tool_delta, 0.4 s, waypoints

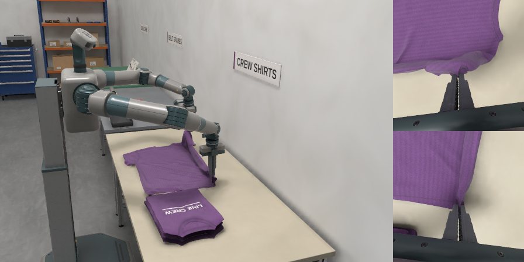R 98 877 1818, 3 100 1, 95 -3 32, 4. L -28 786 2276, 7 100 2, -32 0 95, 4. Base. Camera 1750, 0 33 94, 100 -1 0

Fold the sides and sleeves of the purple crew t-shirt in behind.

R499486497492500499502 L540506495500489500497 B500500500
